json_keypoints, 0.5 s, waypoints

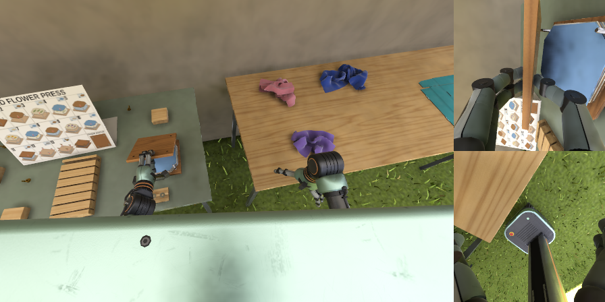R 300 -284 95, 0 -1 -100, -67 -74 1, 126, tips 0 -98 130, 12 96 133, -12 96 132. L 431 294 139, 91 14 -38, -38 -6 -92, 7, tips 0 12 146, 12 -12 146, -12 -12 147. Base. Camera 114 -2 803, 45 -1 -89, -3 -100 0
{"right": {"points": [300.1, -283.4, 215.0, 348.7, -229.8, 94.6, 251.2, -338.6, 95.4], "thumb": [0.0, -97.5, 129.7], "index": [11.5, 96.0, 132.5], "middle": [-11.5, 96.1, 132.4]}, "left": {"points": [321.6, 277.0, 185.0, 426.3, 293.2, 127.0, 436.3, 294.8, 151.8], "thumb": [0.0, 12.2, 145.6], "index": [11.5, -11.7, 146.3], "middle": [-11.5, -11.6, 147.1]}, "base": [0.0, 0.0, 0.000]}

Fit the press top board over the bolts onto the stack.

{"right": {"points": [300.0, -283.5, 215.1, 348.6, -229.9, 94.7, 251.1, -338.6, 95.5], "index": [11.5, 97.1, 131.7], "middle": [-11.5, 97.2, 131.7]}, "left": {"points": [307.7, 274.8, 173.9, 412.1, 291.2, 116.2, 420.1, 292.4, 134.5], "thumb": [0.0, 4.4, 142.6], "index": [11.5, -5.3, 143.0], "middle": [-11.5, -3.6, 143.1]}, "base": [0.1, 0.0, 0.000]}
